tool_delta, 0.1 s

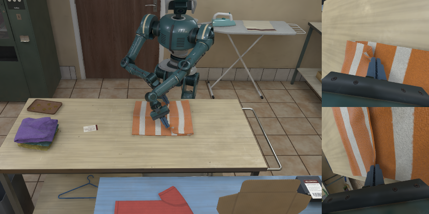R 80 1155 1628, 53 84 -9, -85 53 -3, 2. L 76 1155 1374, 50 81 -31, -85 52 -3, 2. Base. Camera 2050, 2 59 81, 100 -3 0

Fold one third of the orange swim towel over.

R500504502502500500498 L498501502502501501499 B500500500
